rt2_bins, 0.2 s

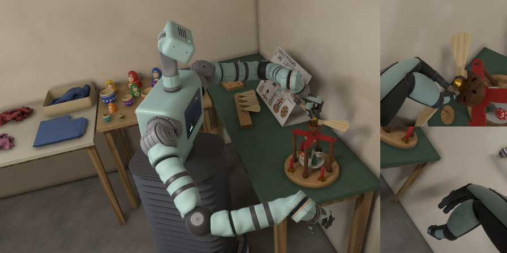R 574 -273 942, 0 0 -100, 72 70 0, 35, tips 12 15 104, 18 63 106, 4 63 105. L 533 175 1072, -1 -2 -100, -91 -41 2, 2, tips 14 -28 104, 14 -46 106, 6 -38 53. Base. Camera 548 -1029 1897, -35 74 -57, 93 32 -16

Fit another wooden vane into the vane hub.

0 128 128 128 128 128 128 144 128 128 128 128 128 128 128 128 128 128 128 128 128 127 116 255 128 128 128 128 128 128 128 128 128 128 128 128
